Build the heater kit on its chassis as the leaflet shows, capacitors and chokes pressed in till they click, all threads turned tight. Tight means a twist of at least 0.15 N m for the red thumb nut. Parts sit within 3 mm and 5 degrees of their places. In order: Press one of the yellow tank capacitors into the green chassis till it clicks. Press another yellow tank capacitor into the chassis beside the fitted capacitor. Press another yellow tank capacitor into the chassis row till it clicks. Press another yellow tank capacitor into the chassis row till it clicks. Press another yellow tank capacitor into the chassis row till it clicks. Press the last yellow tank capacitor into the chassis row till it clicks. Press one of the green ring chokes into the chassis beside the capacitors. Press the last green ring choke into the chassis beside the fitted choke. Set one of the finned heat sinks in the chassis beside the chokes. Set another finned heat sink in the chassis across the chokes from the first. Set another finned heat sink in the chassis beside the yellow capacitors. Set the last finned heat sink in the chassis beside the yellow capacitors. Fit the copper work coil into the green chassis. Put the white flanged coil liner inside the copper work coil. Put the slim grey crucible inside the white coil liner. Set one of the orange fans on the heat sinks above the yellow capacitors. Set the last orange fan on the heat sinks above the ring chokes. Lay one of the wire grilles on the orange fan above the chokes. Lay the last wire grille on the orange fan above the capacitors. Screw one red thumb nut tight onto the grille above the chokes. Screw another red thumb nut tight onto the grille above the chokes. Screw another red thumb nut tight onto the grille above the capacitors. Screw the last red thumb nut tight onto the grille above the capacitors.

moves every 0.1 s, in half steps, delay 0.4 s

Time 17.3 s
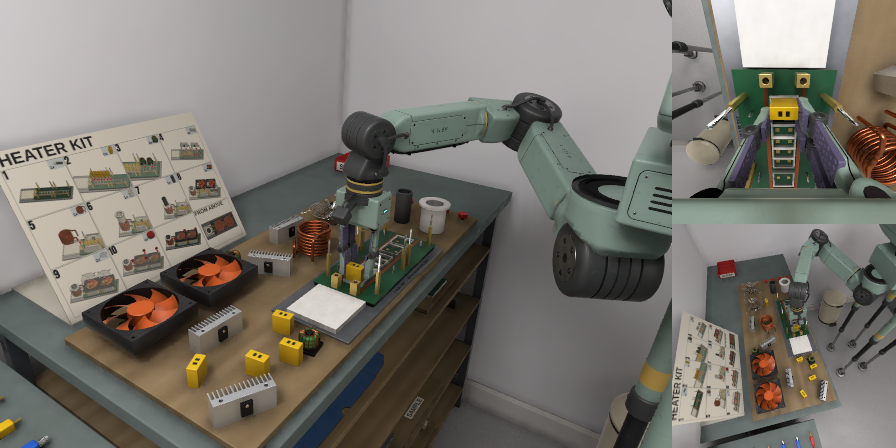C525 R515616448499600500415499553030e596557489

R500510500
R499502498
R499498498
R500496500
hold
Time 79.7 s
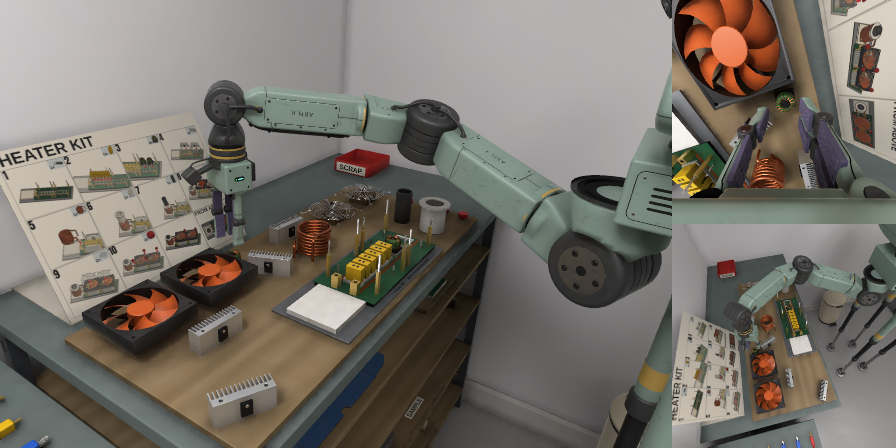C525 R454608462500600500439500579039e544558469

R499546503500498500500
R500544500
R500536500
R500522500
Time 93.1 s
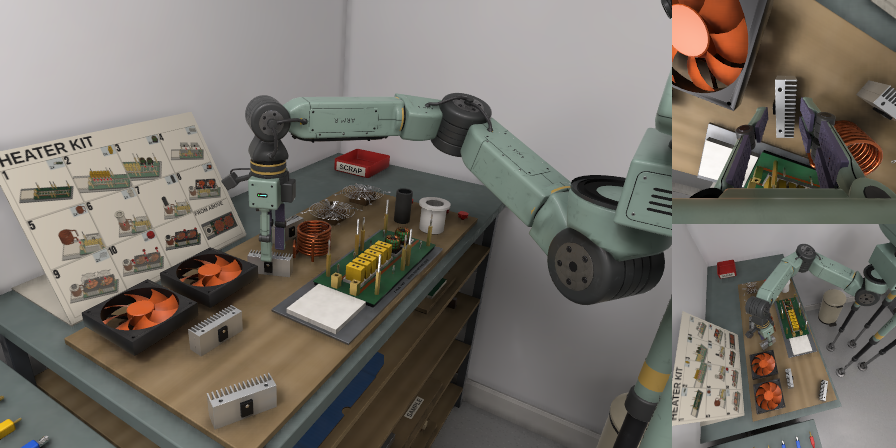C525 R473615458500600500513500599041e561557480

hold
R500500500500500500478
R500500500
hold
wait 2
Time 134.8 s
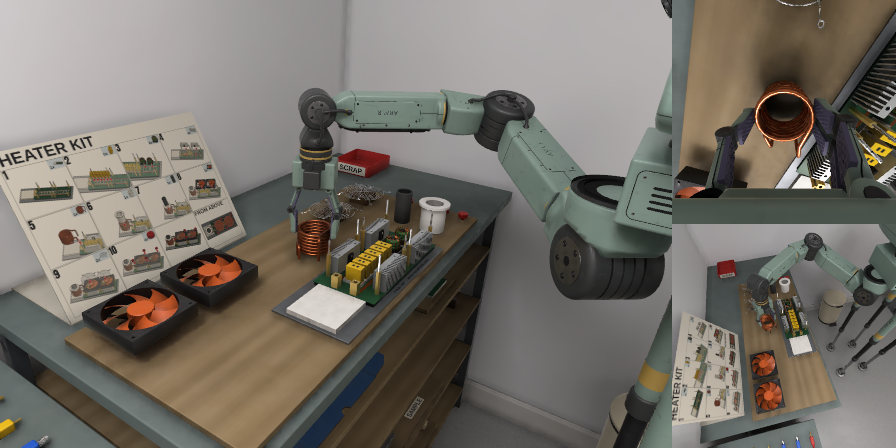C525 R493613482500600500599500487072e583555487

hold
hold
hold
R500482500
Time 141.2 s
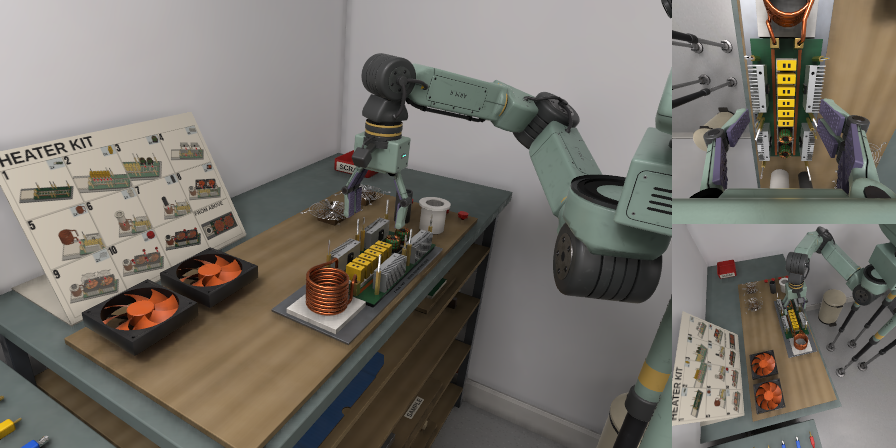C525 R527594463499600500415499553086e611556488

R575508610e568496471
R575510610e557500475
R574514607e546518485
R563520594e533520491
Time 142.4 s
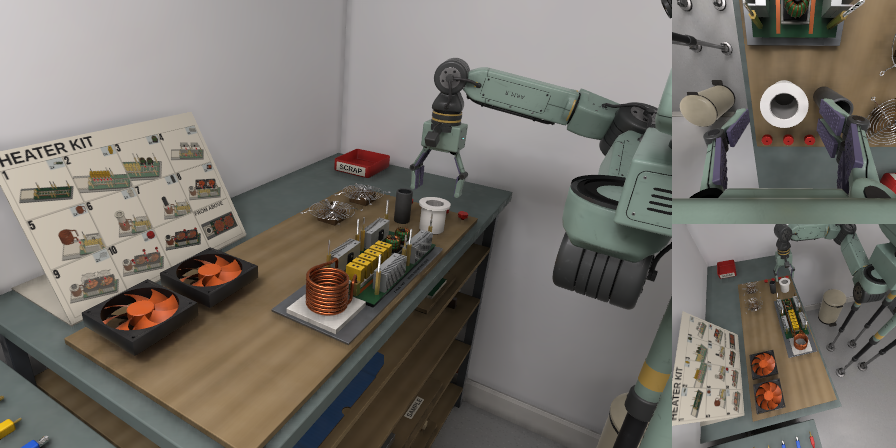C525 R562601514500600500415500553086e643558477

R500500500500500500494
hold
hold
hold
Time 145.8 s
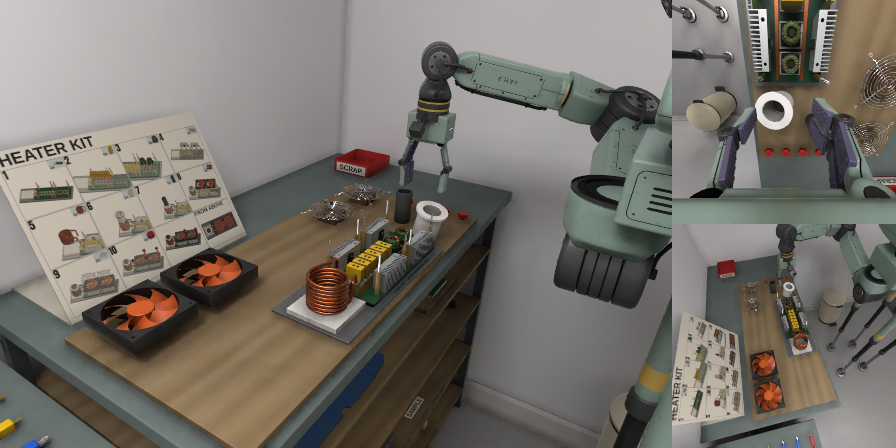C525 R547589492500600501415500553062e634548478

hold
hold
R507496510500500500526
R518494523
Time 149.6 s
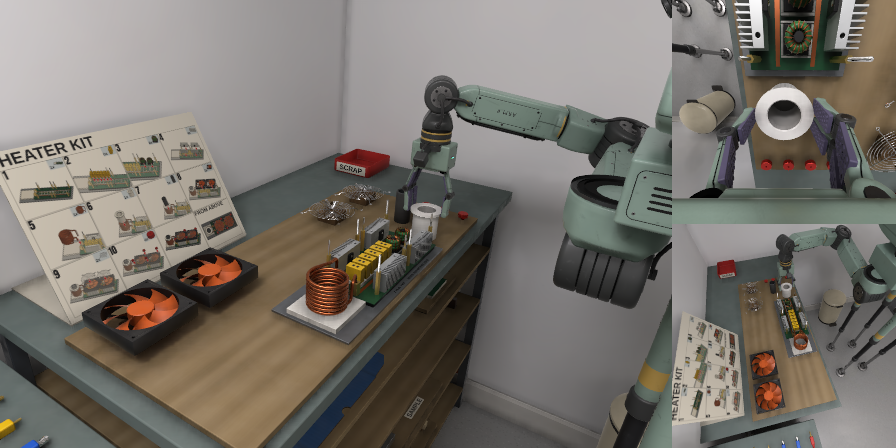C525 R556608504500600500415500553070e641565481

R484428477
R465428450
R445436422e460446499
R433450402
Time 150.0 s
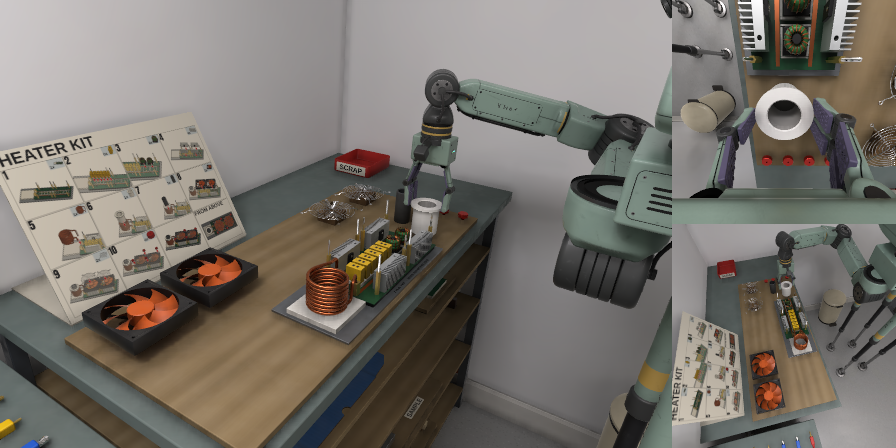C525 R555602503500600500415500553070e640561480

R426460393
R425470390
R426476392
R425482390e415480512
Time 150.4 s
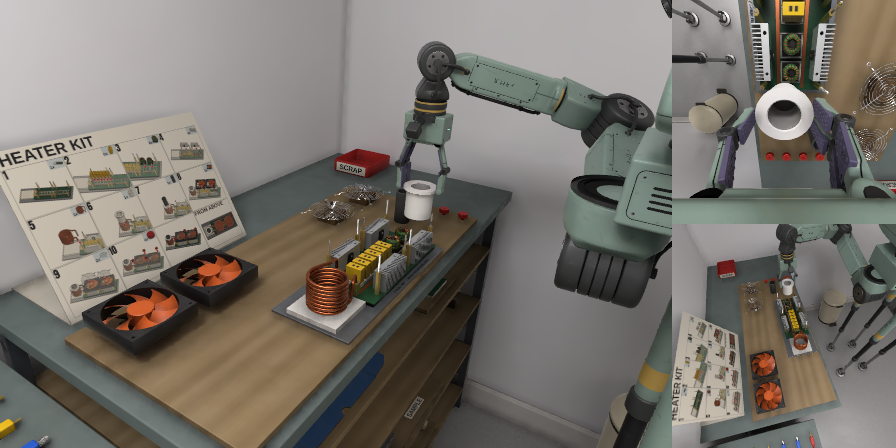C525 R545589490500600500415500553070e632551480

R422486389e404488513
R422490389e397494512
R422492389e388498507
R424496388498500501500e383502501
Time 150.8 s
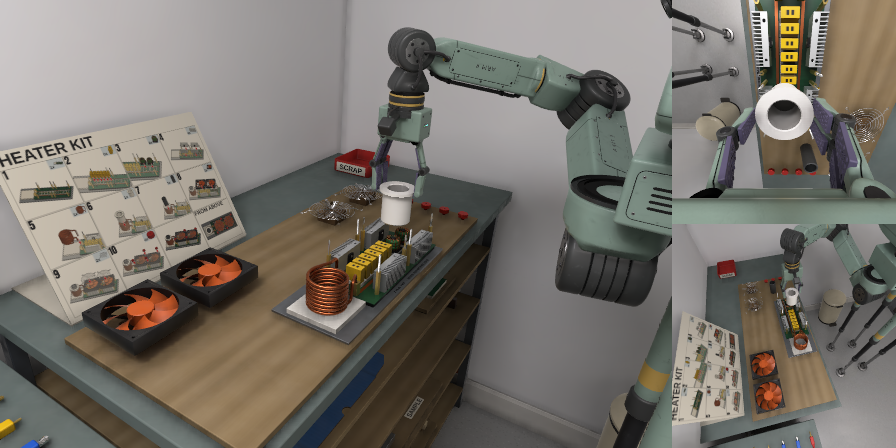C525 R530583467501600500415500553070e616543481

R426502392e378510495
R432508404
R444514420e409512486
R464516448499500503500e436526495
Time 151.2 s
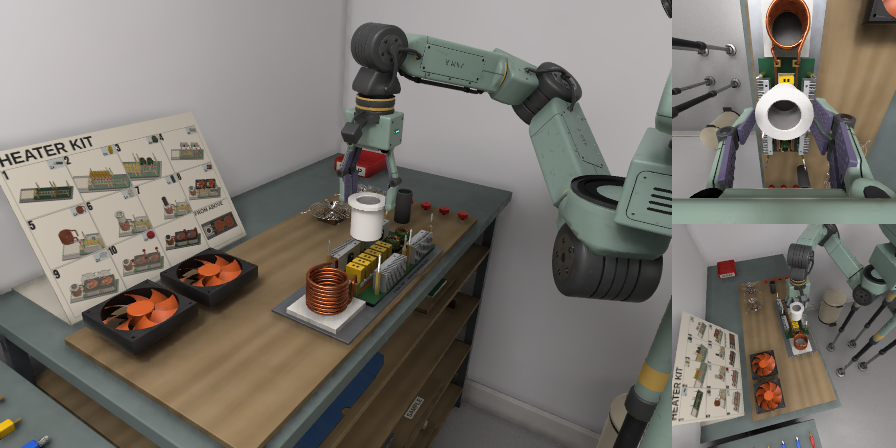C525 R514582444501600500415500553070e593542482

R480518472e461528501
R490512489
hold
R500500500
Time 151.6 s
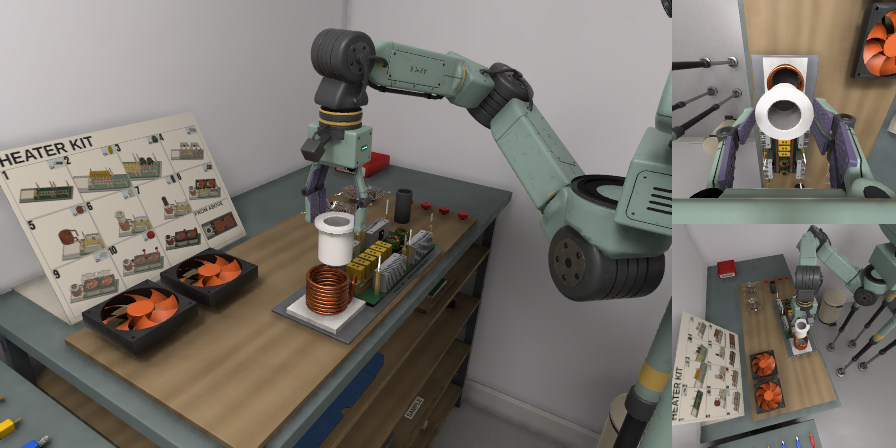C525 R503584427500600500415500553070e573545480

hold
hold
hold
R500506500
R500516500
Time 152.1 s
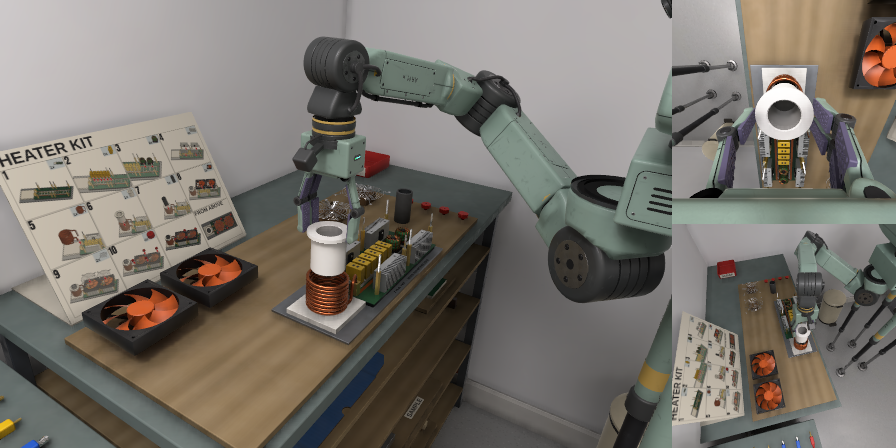C525 R502586426500600499415500553070e571546480

R500522500
R500522500
R500530500
R500542500
R500548500
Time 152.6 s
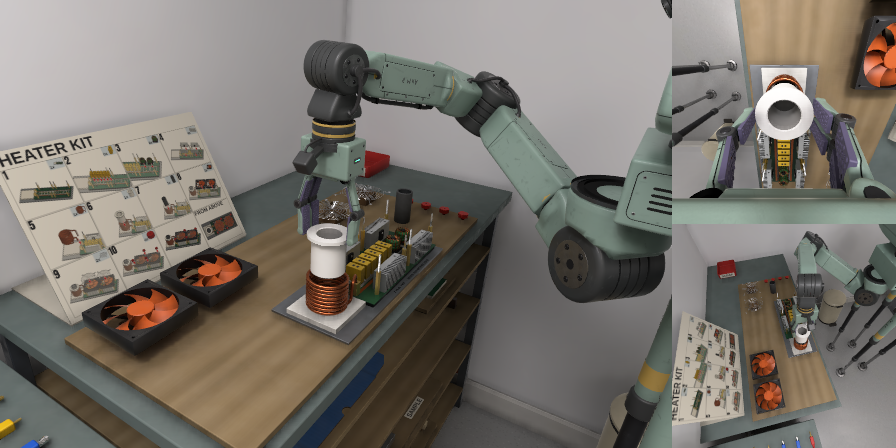C525 R502588426500600499415500553070e571548481

R500548500
R500540500
R500534500
R500518500
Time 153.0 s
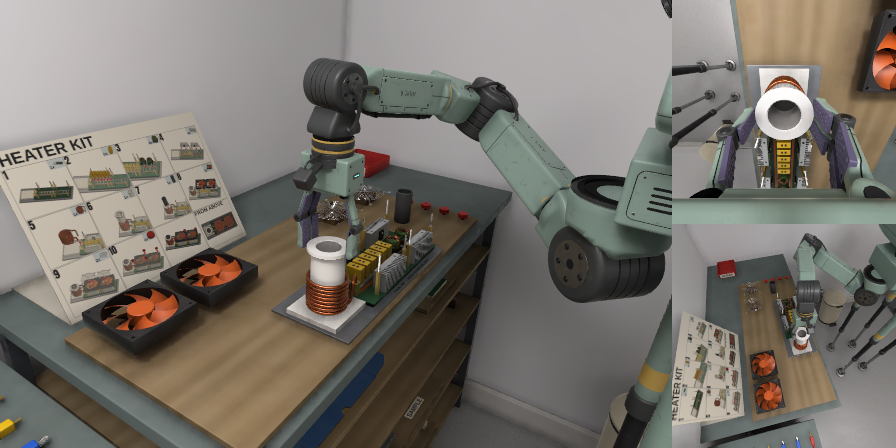C525 R502596426500600499415500553070e571551482

hold
hold
R500500500500500500514
hold
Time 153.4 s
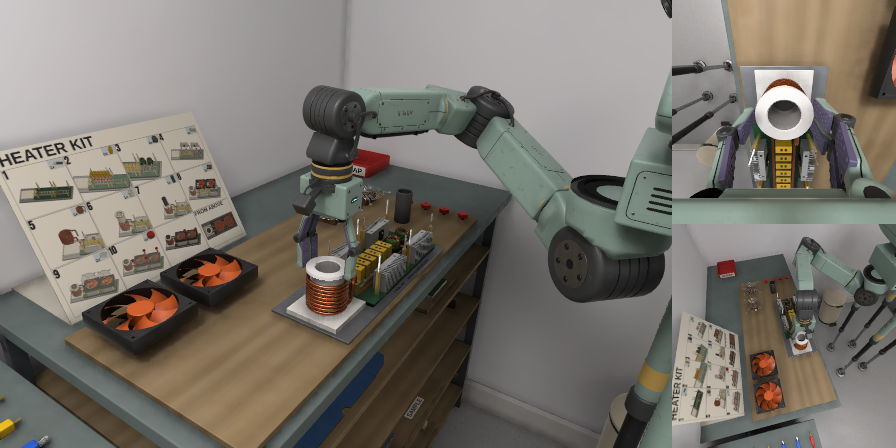C525 R502604426500600499415500553070e571554483

hold
hold
hold
hold
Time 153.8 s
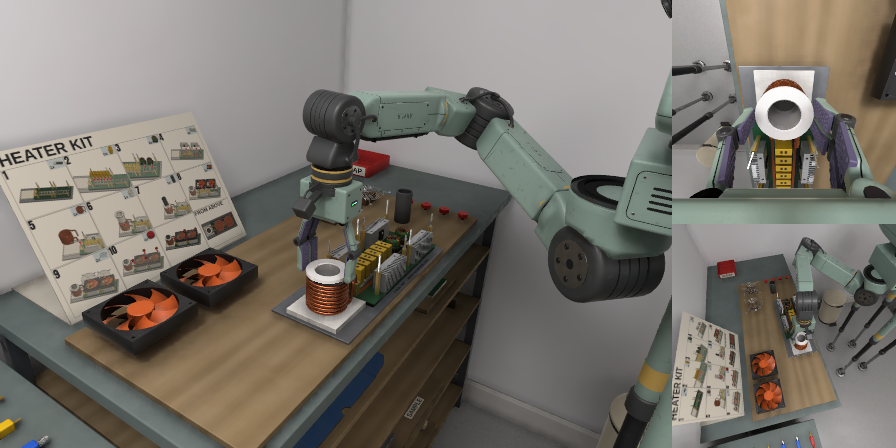C525 R502604426500600499415500553075e571554483

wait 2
R501484502
R503468505
R514460529500498500500
R525462557500496500500
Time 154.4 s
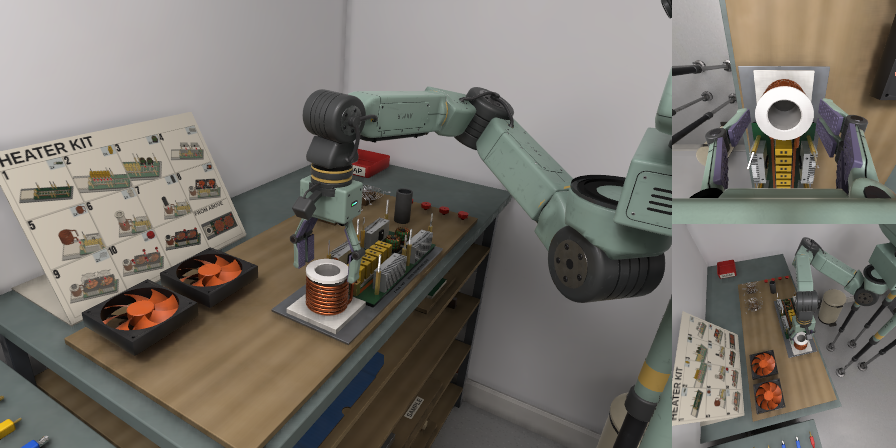C525 R502604426500600499415500553084e571554483

R540468592500494500500
R550476613500492500500
R557482628500490500500e603518521
R558488630502490499500e606500509
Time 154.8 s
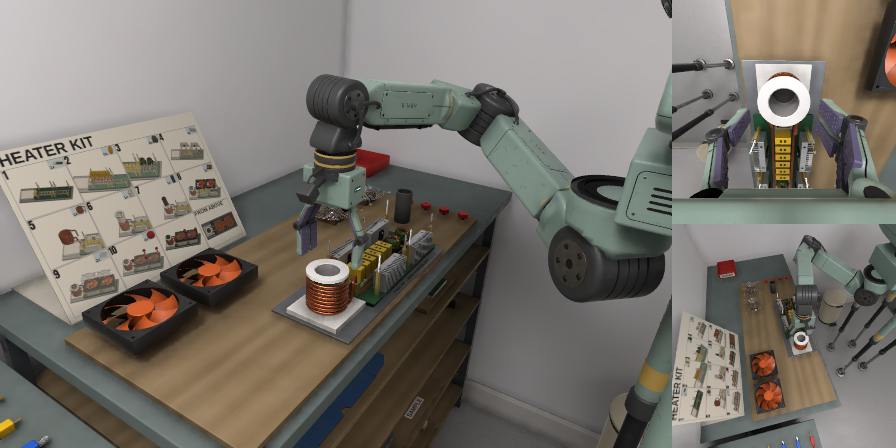C525 R504597432500600499415500552084e577553484

R558492630502490499500e597502502
R558496634501490497500e594490492
R557500632501490497500e580494490
R555500629502490499500e565506493
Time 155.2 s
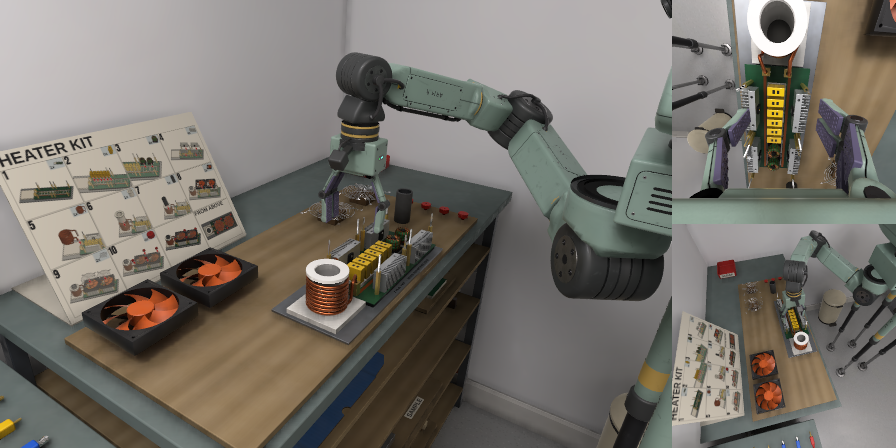C525 R515593456499600499411500546084e597556488

R557504628503490501500e559502489
R556508631502490499500e549494487
R557512632502490499500e539504493
R554516627502490499500
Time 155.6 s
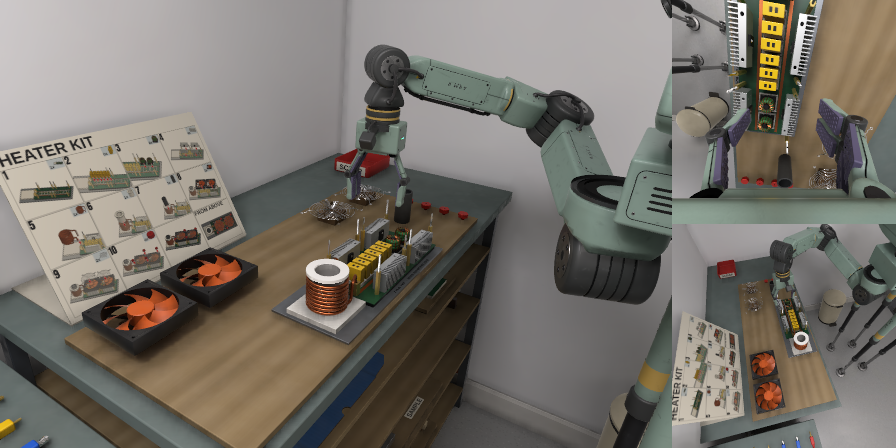C525 R527592483500600499408500540084e614556487

R548522614503492501500
R542526597502492499500e511510499
R526528563e508492494
R513526536e505490496
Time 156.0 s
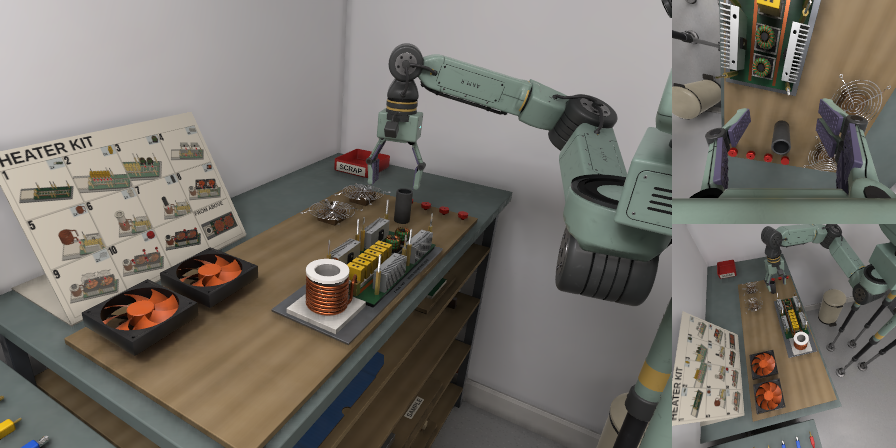C525 R539594510500600499406500533084e622557486

R504516513
R500508504503500501500
hold
hold
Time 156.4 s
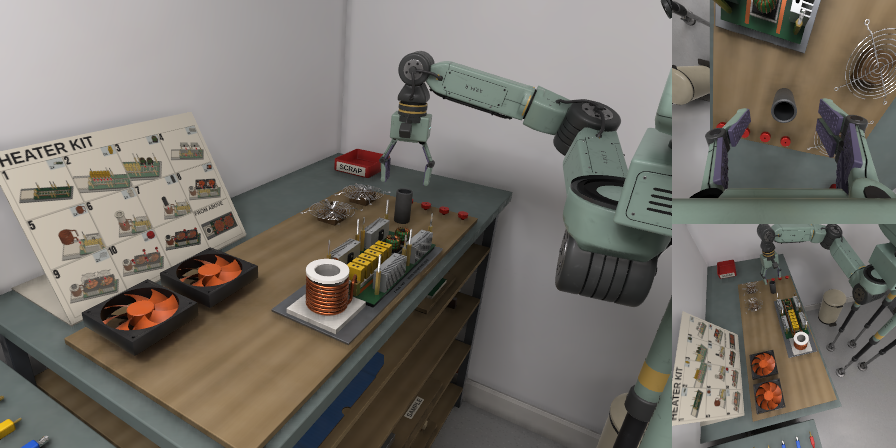C525 R545600525500600499405501530084e624558486

hold
hold
R500508500500500500468
R502516499
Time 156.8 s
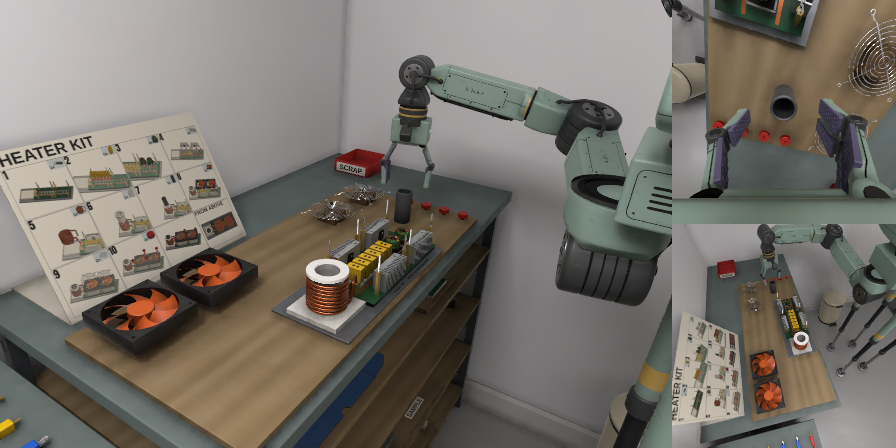C525 R545601525500600500405500530084e624558486

R502524499
R500524500
R500522500
R500520500
hold
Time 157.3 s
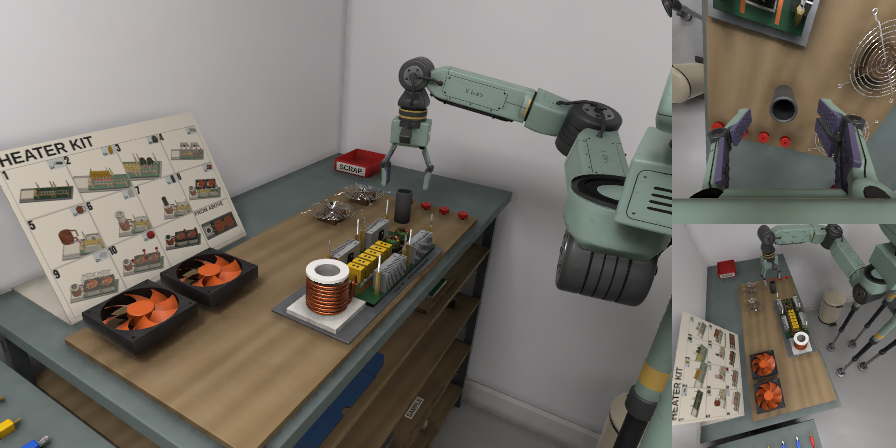C525 R545603525500600500405500530075e625559486

hold
hold
R500500500500500500475
hold
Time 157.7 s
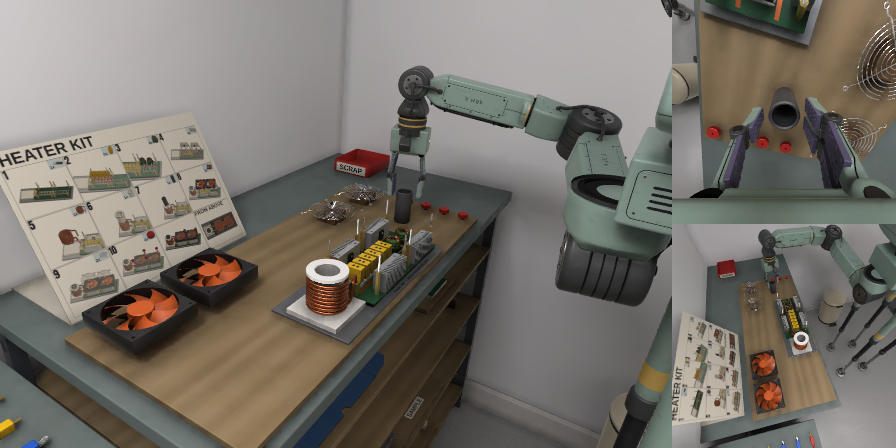C525 R546607525500600500405500530052e626561486

hold
hold
hold
hold
hold
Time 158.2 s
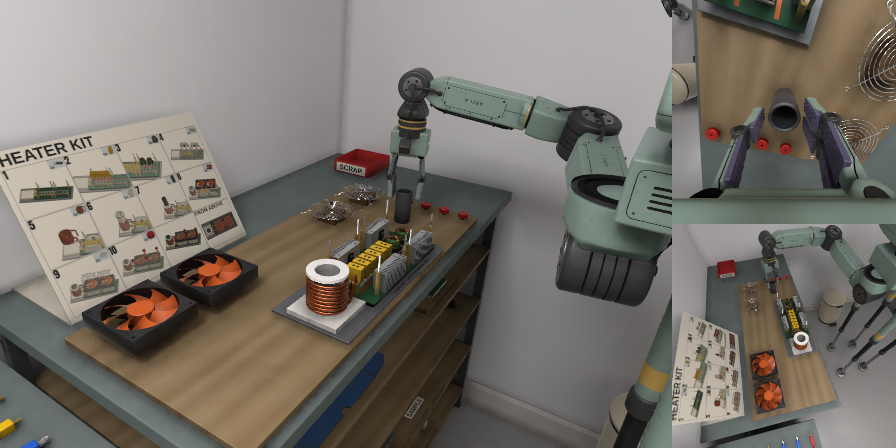C525 R545607525500600500405500530044e626561486

hold
hold
hold
hold
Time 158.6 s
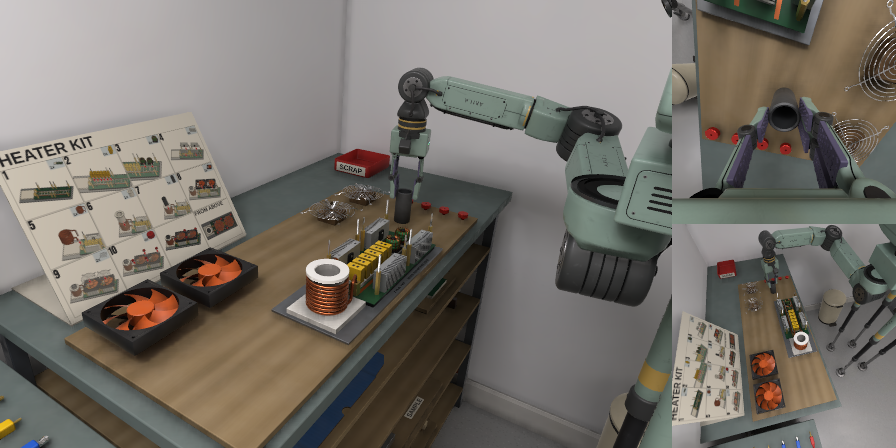C525 R545607525500600500405500530038e626561486

hold
R500482500
R499462498
R495430489500498500500
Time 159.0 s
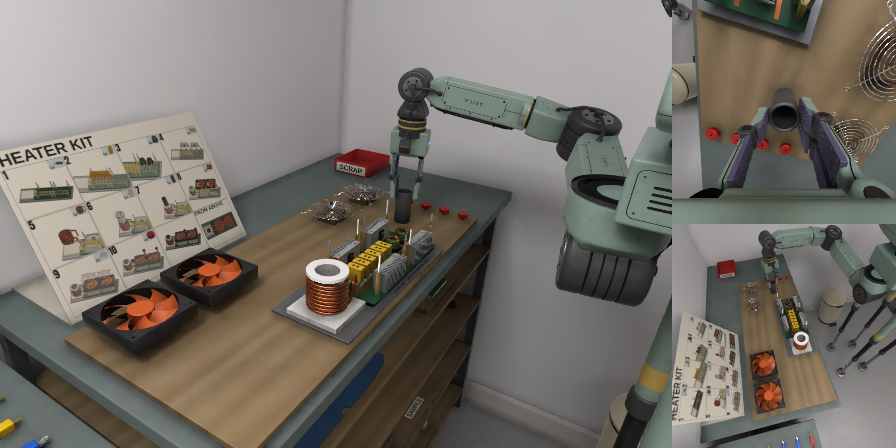C525 R545607525500600500405500530037e626561486

R489410477500496500500
R477406447500492500500
R465416417500488500500
R454434396500484500500
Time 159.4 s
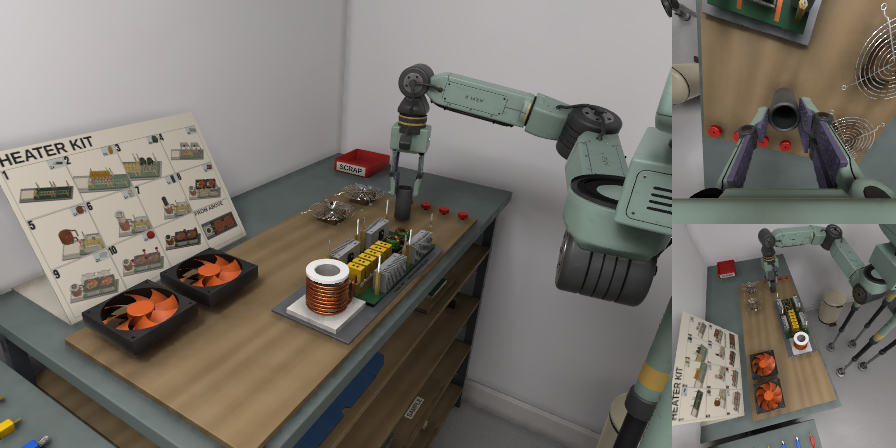C525 R545602525500600500405500530037e625558485

R450452387499482498500
R447468381497482499500
R446476379498482501500
R445484378498480501500e462474494
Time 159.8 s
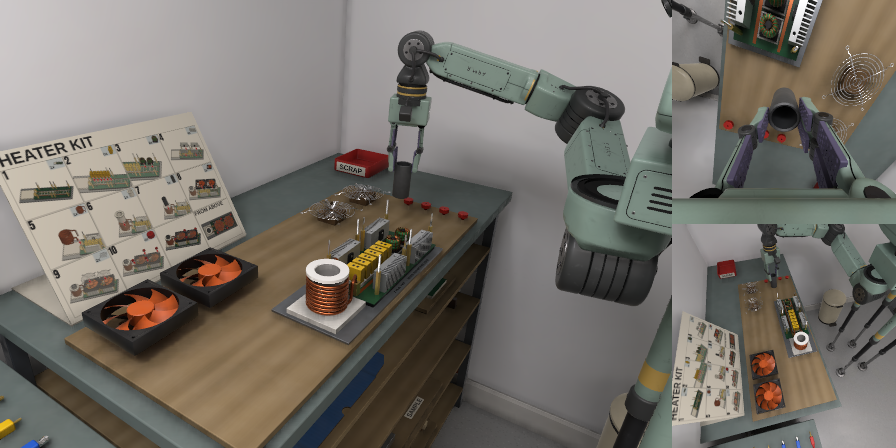C525 R540584512500600501403499523037e621549483

R445488378500480500500e452472492
R444494374498480501500
R445498376498482501500e427502509
R445502376498482501500e416506509
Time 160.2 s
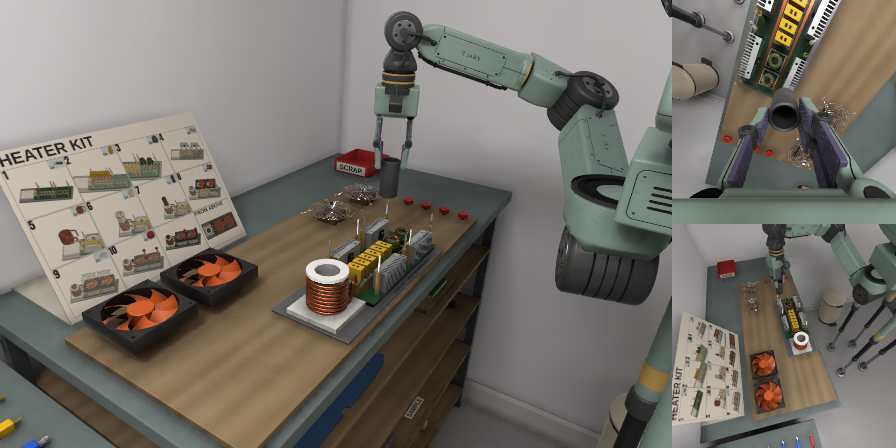C525 R529577488500600501401500511037e614543482

R442506375498482501500
R445512376498482501500e403506496
R447514381498482501500e399514493
R453520394498482501500e407508487
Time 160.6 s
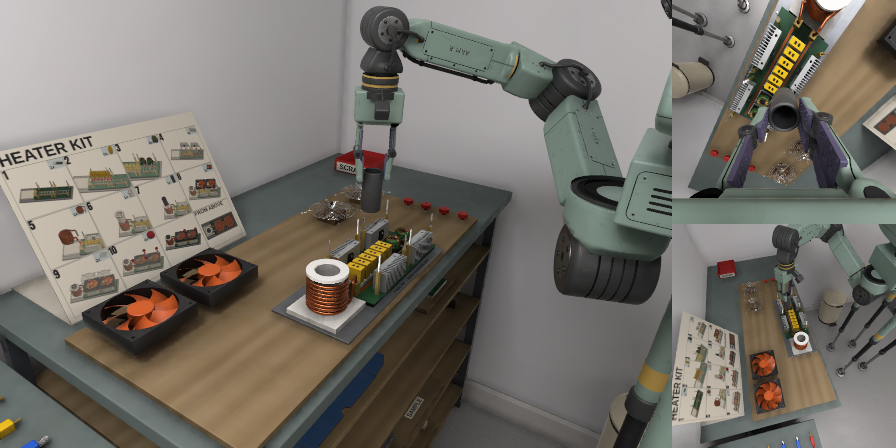C525 R518576462500600501400500497037e600541482

R460520413500486500500
R473522440500492500500
R484520466498496501500
R493514486498498501500
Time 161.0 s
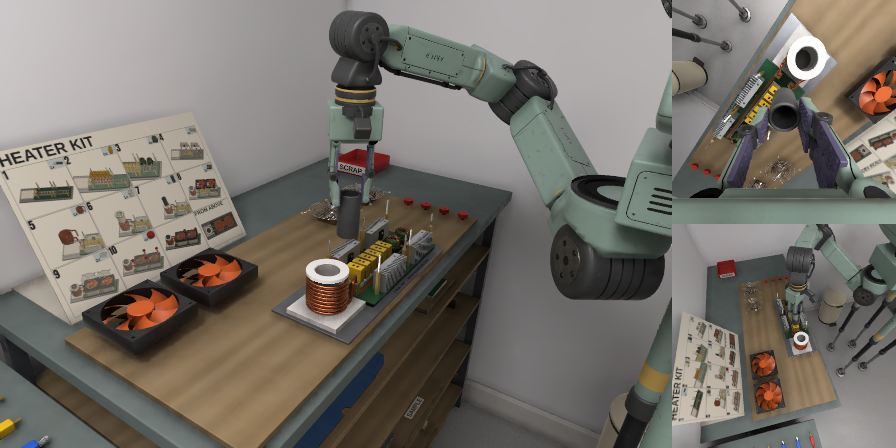C525 R507579437500600500401500484037e580542480

hold
hold
hold
R498508501
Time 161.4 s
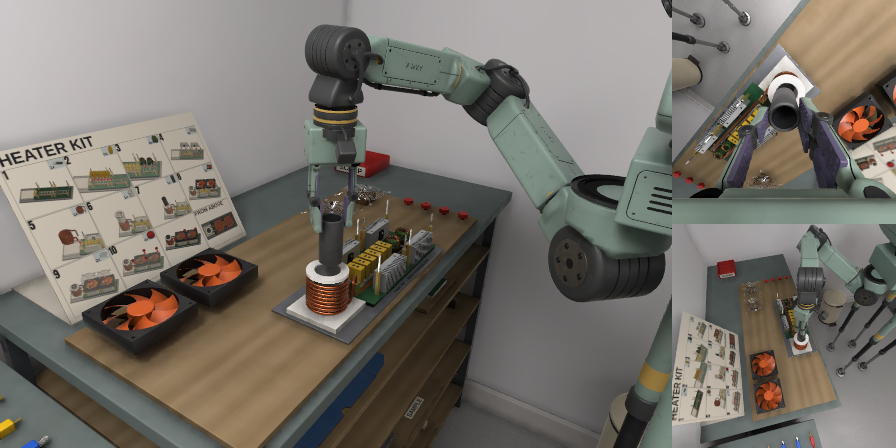C525 R502583426500600500402500478037e573542478

R498518501
R500522500
R501518502
R501510502
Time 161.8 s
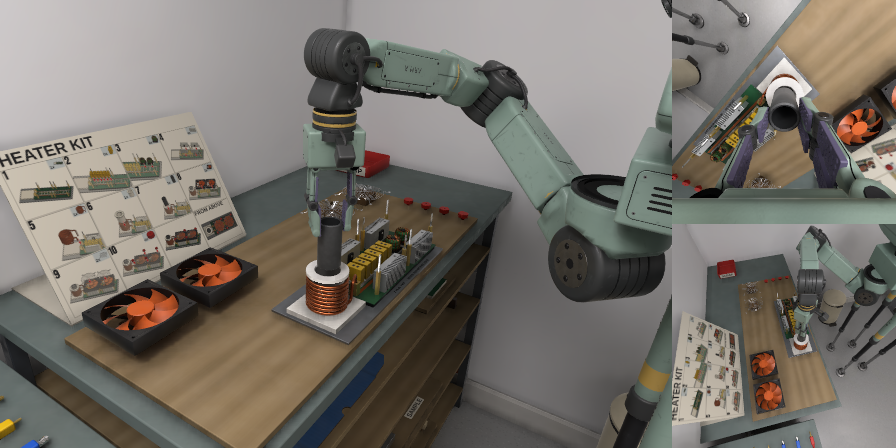C525 R502583426500600500402500478037e573542478

hold
hold
hold
R500518500
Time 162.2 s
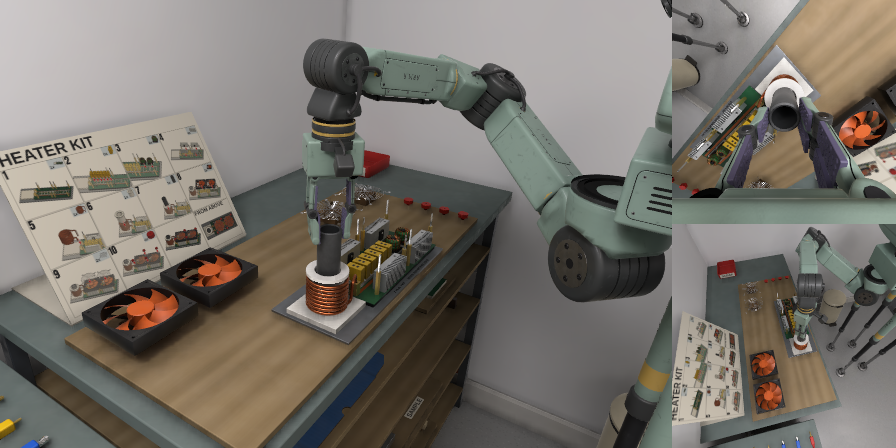C525 R502587426500600500402500478037e573543479

R500538500
R500554500
R501554502
R502546499
R500530500
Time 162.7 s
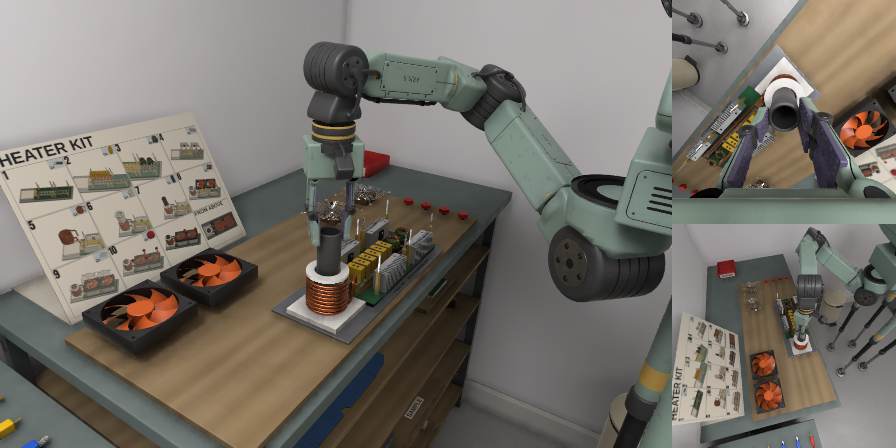C525 R502590426500600500402500478037e573545480

R500514500
hold
hold
R500500500500500500513
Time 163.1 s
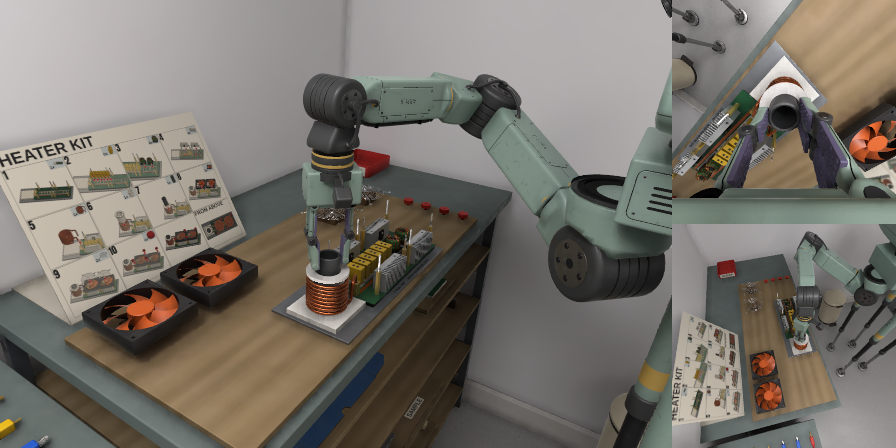C525 R502600426500600500402500478037e573549482

hold
hold
hold
hold
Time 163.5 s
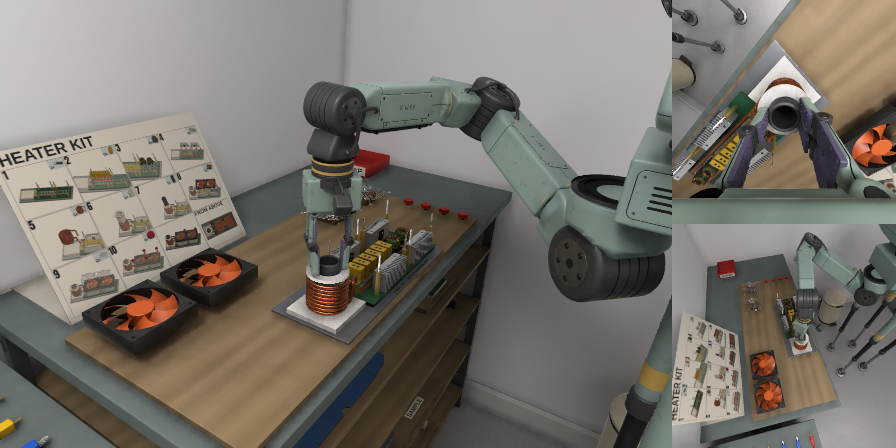C525 R502601426500600500402500478038e573549482

hold
R500482500
R500460500
R500434500
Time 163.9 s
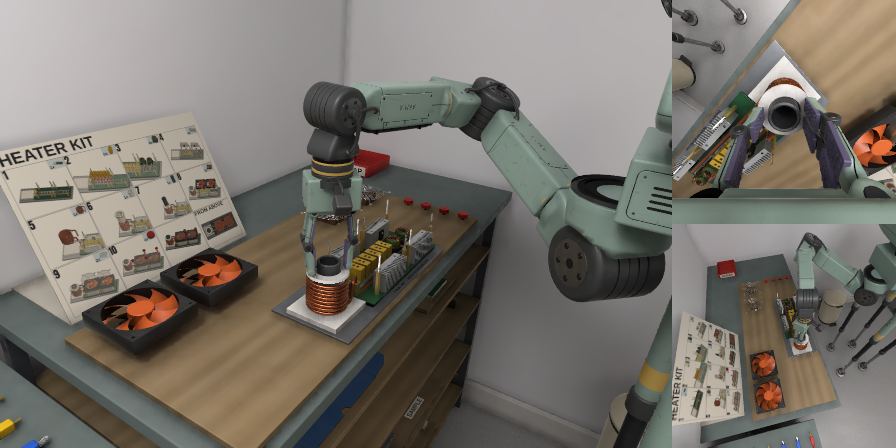C525 R502601426500600500402500478050e573549482

R500420500
R500430500
R500452500
R500478500
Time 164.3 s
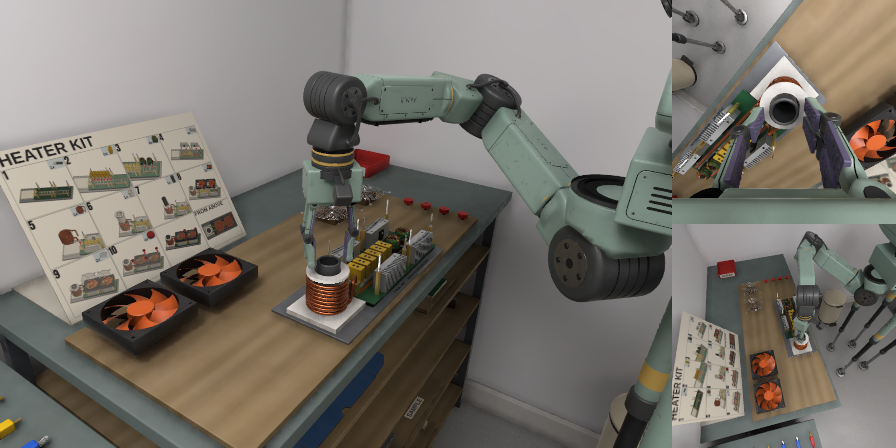C525 R502594426500600500402500478050e573546480

hold
hold
hold
B497500500
